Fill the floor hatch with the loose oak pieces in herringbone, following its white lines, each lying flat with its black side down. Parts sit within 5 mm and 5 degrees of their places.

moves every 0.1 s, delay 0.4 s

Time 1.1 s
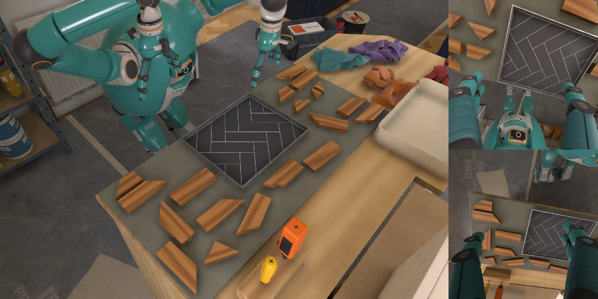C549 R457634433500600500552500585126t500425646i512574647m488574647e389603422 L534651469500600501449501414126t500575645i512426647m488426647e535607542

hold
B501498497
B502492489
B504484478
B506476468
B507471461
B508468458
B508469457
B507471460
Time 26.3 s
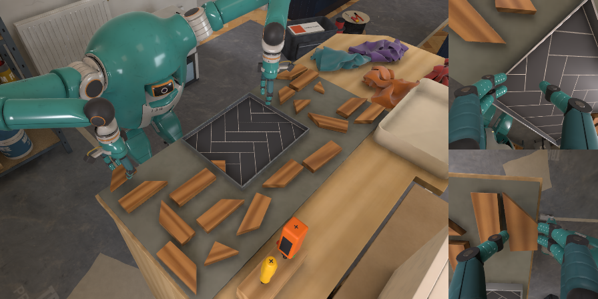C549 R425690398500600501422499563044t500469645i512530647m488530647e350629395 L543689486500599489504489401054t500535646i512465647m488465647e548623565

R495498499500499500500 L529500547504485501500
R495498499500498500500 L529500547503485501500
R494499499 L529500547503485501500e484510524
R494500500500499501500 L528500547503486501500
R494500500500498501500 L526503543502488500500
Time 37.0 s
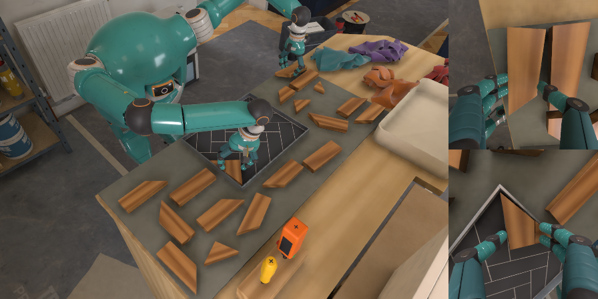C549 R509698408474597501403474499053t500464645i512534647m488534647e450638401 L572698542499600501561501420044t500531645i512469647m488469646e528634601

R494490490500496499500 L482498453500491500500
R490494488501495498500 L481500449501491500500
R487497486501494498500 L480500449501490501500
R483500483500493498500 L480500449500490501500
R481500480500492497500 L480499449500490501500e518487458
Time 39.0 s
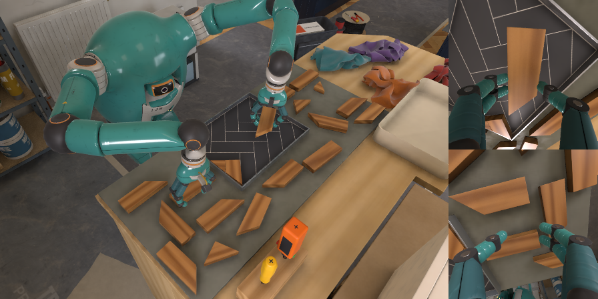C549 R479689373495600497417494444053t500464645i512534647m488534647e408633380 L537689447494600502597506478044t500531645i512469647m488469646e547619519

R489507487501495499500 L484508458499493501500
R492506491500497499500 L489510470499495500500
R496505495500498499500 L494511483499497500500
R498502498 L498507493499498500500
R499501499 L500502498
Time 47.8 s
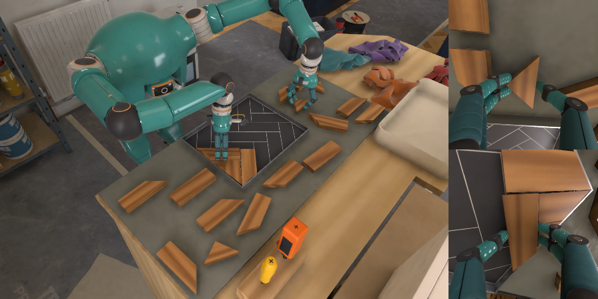C549 R499699424499597475501475403047t500467646i512531647m488530647e441636394 L575702491500600501573501432039t500529645i512473647m488473647e551629560

R500500498 Lt500491498
R500500496 Li500507499m500507499
R500499495
R500499496
R500499497
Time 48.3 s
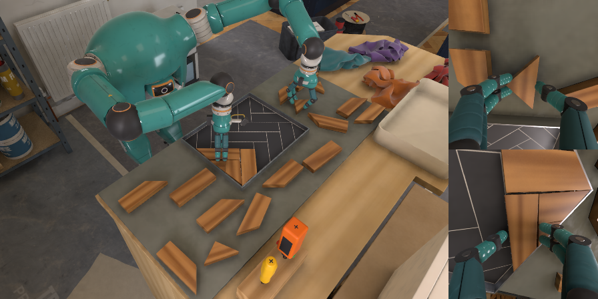C549 R499699424499597475501475403052t500465646i512534647m488534647e441636394 L575702491500600501573501432036t500527645i512474646m488474646e551629560

hold
hold
hold
R500497501t500502499 L500494500
R500493502 L500487500
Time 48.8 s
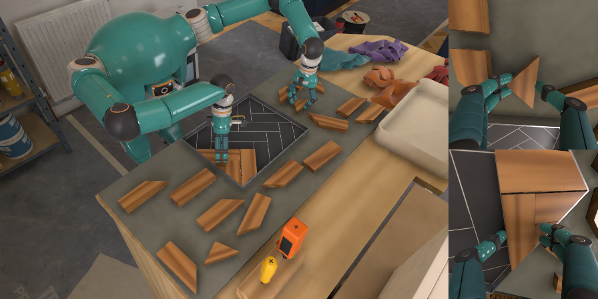C549 R499699422499597475502475403054t500464646i512534647m488534647e440636393 L575702491500600501573501432036t500527645i512474647m488474647e551629560

R499487503 L499477499501499501500
R498484503e499487502 L497472498501497501500
R495484501501498500500t500499500 L488477494501496501500
R490486498501496500500 L477486490501495501500e499492493
R485489493502495500500 L465493483502494502500e500492488
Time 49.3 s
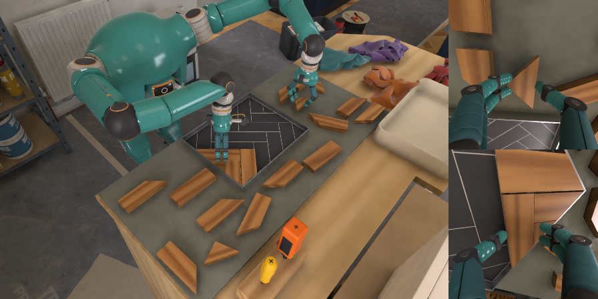C549 R499697422499597475501475403052t500465645i512534647m488534647e440635393 L575698491500600501574501432036t500527645i512474647m488475647e551628560

R481494489502494501500 L457497479502492503500e501493482
R476498484503492501500 L454500477502490503500e501494480
R473499482503490500500 L453500477502490503500t500491497m500507498e500492478
R469500480503489500500 L453500478502490503500t500489497i500508498m500508498
R468500479504488501500 L453500478501490503500t500488496i500509497m500509497
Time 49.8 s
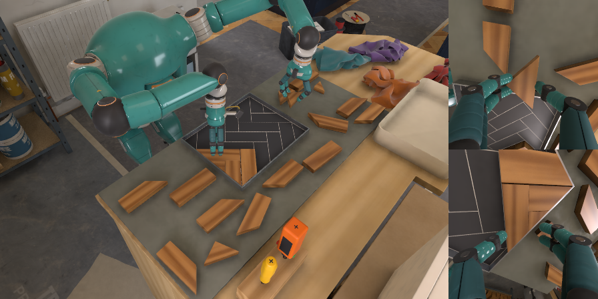C549 R494689421501597477507477403053t500464645i512534647m488534647e435630391 L563689485497600503580505440036t500527645i512474647m488475647e551624557

R468500479504487502500 L453500477501489504500t500487496i500510497m500510497
R468500479504487502500 L453500477502489504500
R468500479504487502500 L453500477501489504500e495493469
R468500479504487502500 L453500477501489504500e493492469
R467500479504488502500 L453499478501489504500e492493469
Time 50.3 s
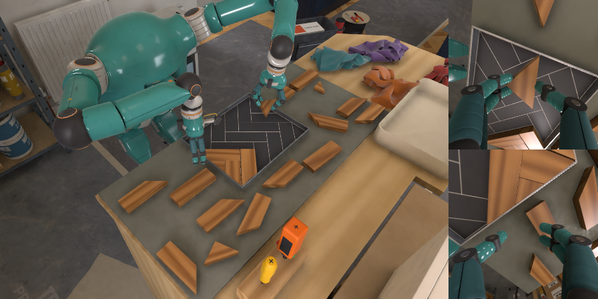C549 R478689411504599484527483405053t500464645i512534647m488534647e415631383 L538689472491599505589510456035t500527645i512475646m488475646e551621545

R468500479504488502500 L453499478501489504500e490493468
R468500479504487502500 L453500478501490504500
R468500480504487502500 L454501478500490504500
R469501480503488503500 L453500478500490504500
R470502480503490503500 L454500478500491504500
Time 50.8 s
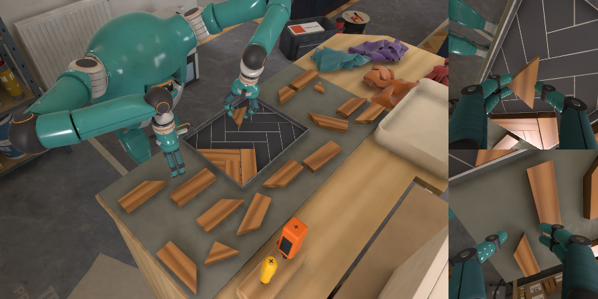C549 R461689400504600492549491413053t500464645i512534647m488534647e390632380 L512689460484599506596517476035t500527645i512475646m488475646e548617527

R474505483502492502500 L457503479500492503500
R479506486501493501500 L462506482500493503500
R486507491501495501500 L472508487500494502500
R492506495501497501500 L483509492
R496504497 L493506496499499501500
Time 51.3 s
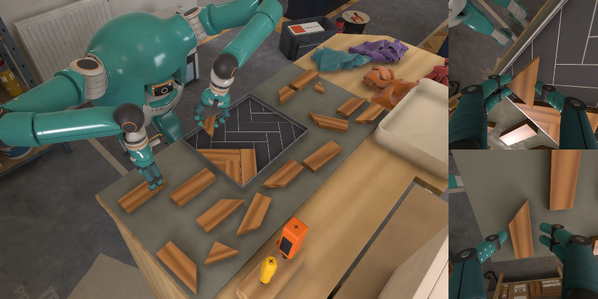C549 R444690389501600499567498426053t500464645i512534647m488534647e370632383 L486689447477597503597523494035t500527645i512475646m488475646e540615509

L498503499
R500501500
hold
hold
hold
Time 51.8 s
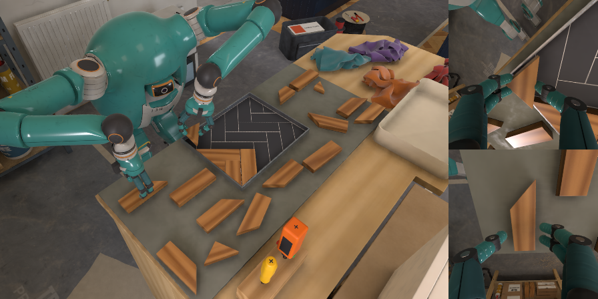C549 R438692385500600501572500431053t500464645i512534647m488534647e364632386 L475693442474597501597526501035t500527645i512475646m488475646e534616499

R500502500 L501505500
R500505500 L501509500500499500500
R500508500 L500510500
R500511500 L500508500
R500511500 L500506500
R501509500 L500505500
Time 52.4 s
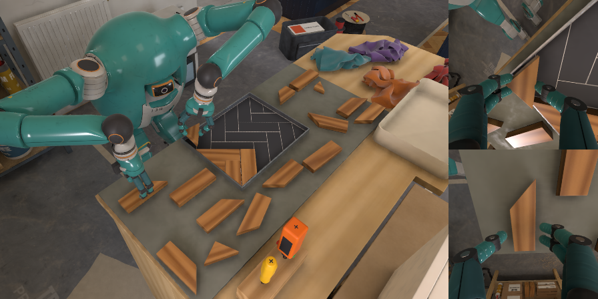C549 R438693385500600500572500430053t500464645i512534647m488534647e364633386 L476694442474597501597526501035t500527645i512475646m488475646e535616499

R501509500 L499504500
R500508500 L498504500
R500507500 L497503499
R500505500 L496501499
R500503500
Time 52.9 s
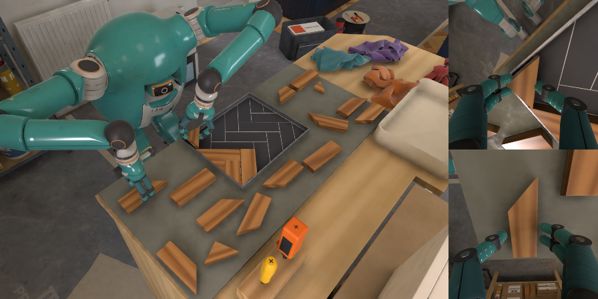C549 R438698385500600500572500430053t500464645i512534647m488534647e364634385 L476698442474597501597526501035t500527645i512475646m488475646e535618498

hold
L500500500
hold
Rt500504501i500496500m500496500 Lt500491497i500507498m500507498
Ri500495500m500495500 Lt500497499i500502499m500502499
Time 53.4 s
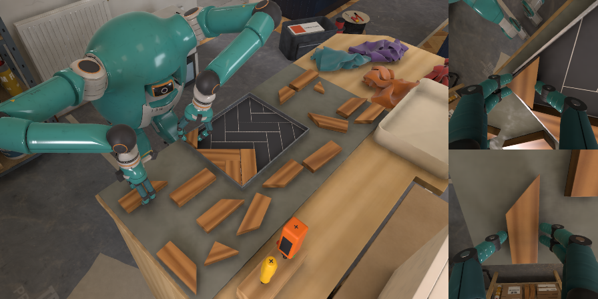C549 R438701385500600500572500430053t500464645i512534647m488534647e364635385 L474699442474597501597526501035t500527645i512475646m488475646e534619497

Rt500505500i500495500m500495500 Lt500501500i500499500m500499500
Rt500505500i500499500m500499500 Lt500502500i500498500m500498500
Rt500505499i500497499m500497499 Lt500503500i500497500m500497500
Rt500510498i500493499m500493499 Li500497500m500497500
Rt500514496i500489497m500489497
Ri500489498m500489498 Lm500498500
Ri500488498m500488498 L499500500t500501500i500499500
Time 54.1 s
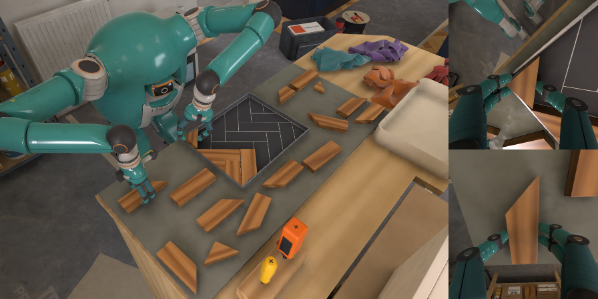C549 R438701385500600500572500430047t500468646i512531647m488531647e364635385 L474699442474597501597526501039t500529645i512473646m488473646e534619497

Rm500489498 L497500500
L495499500i500499500
L495499500
L496499500
Le497496499
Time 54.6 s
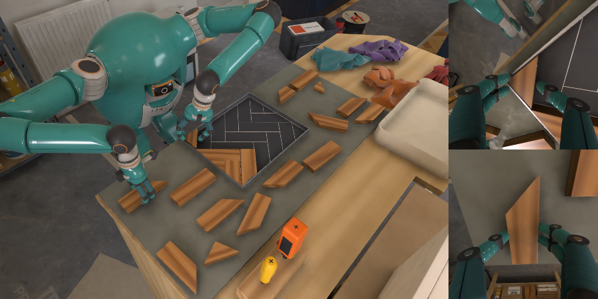C549 R438701385500600500572500430044t500469645i512531647m488530646e364635385 L474699442474597501597526501044t500531645i512470646m488470647e534619496

hold
hold
hold
R500497500 L501493500
R500493500 L504486501t500499501
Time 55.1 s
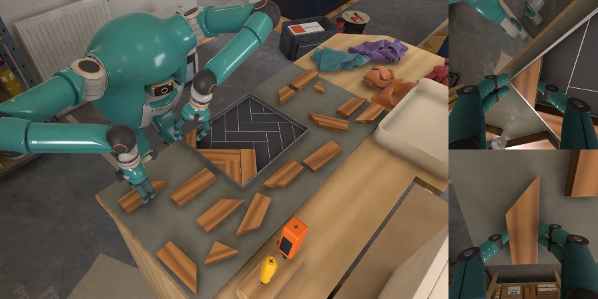C549 R438701385500600500572500430044t500469645i512530647m488530647e364635385 L472699442474597501597526502045t500532645i512470646m488470646e533618495

R500488500 L511480504
R500484500 L519477508500500499500
R501480501500498501500 L530483515500500498500
R502479503501496501500e505494500 L539492522501499498500t500501499
R506483506501496501500e506493499 L545498526501499498500
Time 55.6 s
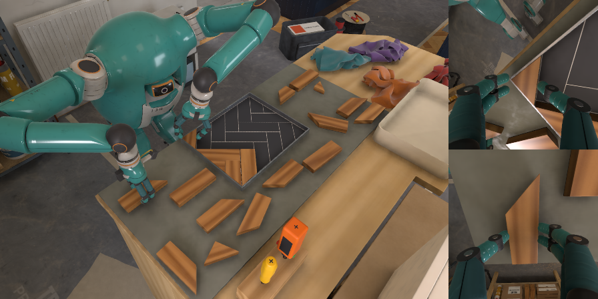C549 R438700385500600500572500430044t500469645i512530647m488530647e364634385 L473696442474597501597526501045t500532645i512470646m488470646e533616497

R509488510501496501500 L547500528500499498500
R513493516501494502500 L547500528500499497500
R516497521501493502500 L547500527500500497500
R520500524502492502500 L546500527501500497500
R522500526502491502500 L546501528501499496500e507503540
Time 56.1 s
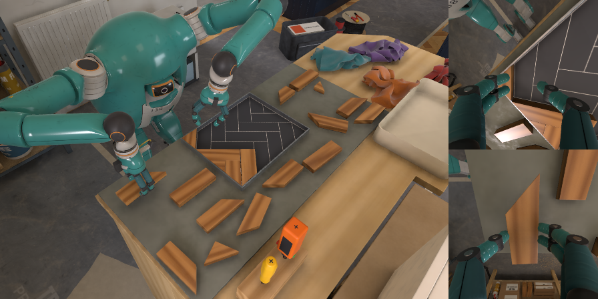C549 R439691386499600501575501434044t500469645i512530647m488530647e365632385 L490689451477597501597523503045t500532645i512470646m488470646e542614513

R523499527502490502500 L547500528501499496500e504502539
R522499528502490503500 L546499528500499497500
R522500527501490503500 L546500528500499497500
R523500527501489503500 L547501527501499496500
R523500527502489503500 L547500527501499496500
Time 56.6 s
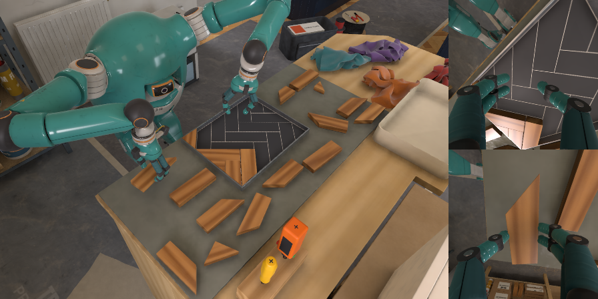C549 R449689398495600504583506444044t500469645i512530647m488530647e378632381 L516689467482598500598518504046t500532645i512470646m488470646e549617536

R522500527502490503500e539499503 L546500527501499497500
R522500528501490502500e538498505 L546500528500499497500
R523500527501489502500e539500507 L546500528500499496500
R523500527501489503500e542501510 L546500528500499496500
R522500527501490503500e540500512 L546500527501499497500
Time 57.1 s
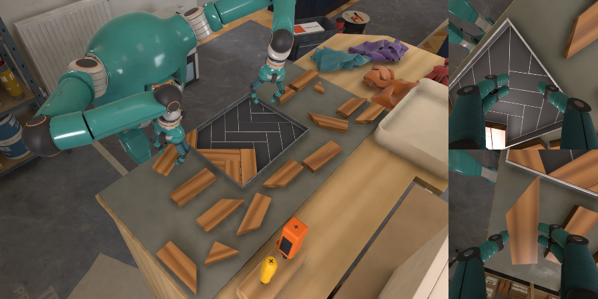C549 R461689413489599505592512462044t500469645i512530647m488530647e400634379 L541689482487599500599513506046t500532645i512470646m488470647e550621556

R522500528501490502500 L547500527501499497500
R523500528501491502500 L546500527500499497500
R522501527500491503500 L546500528500500496500
R520503525500492502500 L546501528e499500503
R517505521500494501500 L543503525501499497500
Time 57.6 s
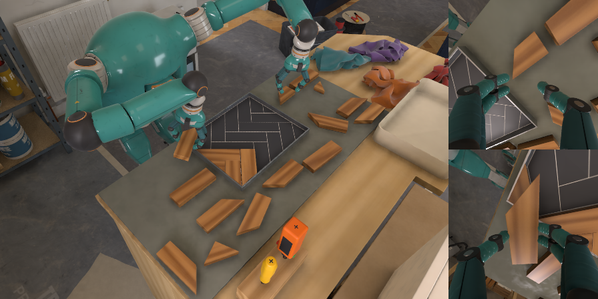C549 R473689428482598504597518481044t500469645i512530647m488530647e422634384 L566689497493600500599507507046t500532645i512470646m488470647e548625568

R514507516500495501500 L538505521
R509507511500496501500 L528508516500499498500
R505506507 L518509510500500498500
R502503503500499500500 L508506505
R501501501
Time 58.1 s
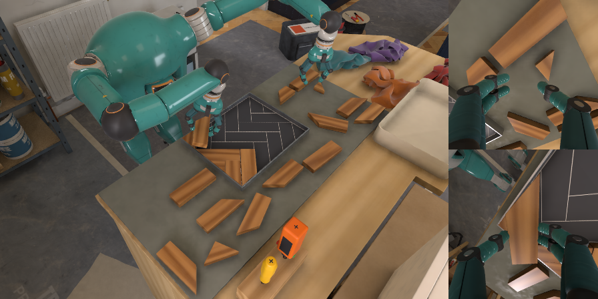C549 R484690442478598501597522497044t500469645i512530647m488530647e440635393 L591689512497600501600503508046t500532645i512470646m488470647e547626571

L500500500
R500500500
hold
hold
R500505500 L500502500t500496500i500504500m500505500
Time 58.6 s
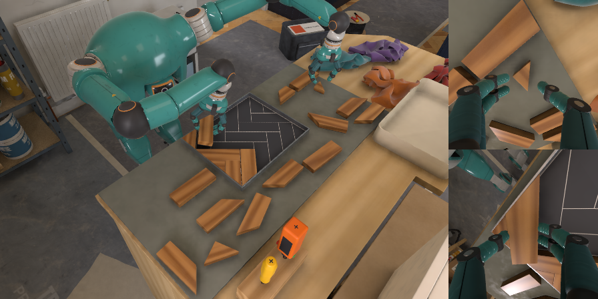C549 R487693445477597500597523501044t500469645i512530647m488530647e444637396 L600693517499600501600501509046t500532645i512470646m488470646e548628570

R500510500501500500500 L499505500
R500510500 L499508501t500496500i500504500m500505500
R500507500 L500510501t500496500i500504500m500503500
R500506500 L500511501t500499500i500501500m500501500
R500505500 L499510500t500495499i500504499m500504499
R500504500 L500509500t500499500i500501500m500501500
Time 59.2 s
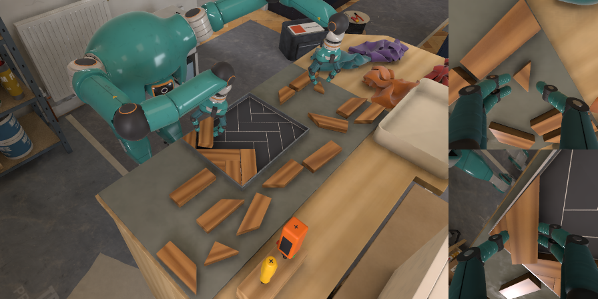C549 R487696445477597501597523501044t500469645i512530647m488530647e444638396 L600694517499600501600501509039t500529645i512473646m488473646e548628570

R498503499 L500508500t500494499i500504499m500505499
R497502499 L500507500t500499500i500500501m500501500
R497501498 L500505500t500495499i500504499m500504499
R498501499 L500503500t500502501i500499501m500498501
hold
